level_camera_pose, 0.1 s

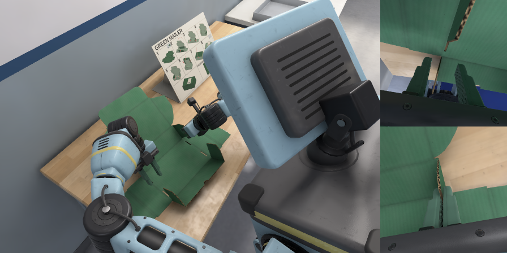R -25 760 650, -50 78 38, 62 1 78, 2. L -127 749 425, 39 87 -30, 63 -1 78, 36. Base. Camera 834, 0 75 66, 100 0 0
R494690413450578538562501578002 L468687356539587470563499578036 B500500500

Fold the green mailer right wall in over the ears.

R494690413450577539562501578000 L460688362530592476563500578036
